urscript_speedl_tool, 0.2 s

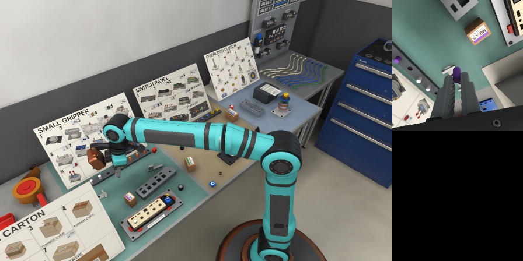R -312 816 656, -20 98 -8, 39 0 -92, 10. Base. Camera 975, 0 67 74, 100 0 0

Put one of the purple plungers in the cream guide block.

speedl(in_tool([0.055, 0.226, -0.012, -0.12, 0.00, -0.52]), a=5)
rq_move(255)
set_base([0.000, 0.000, 0.00])
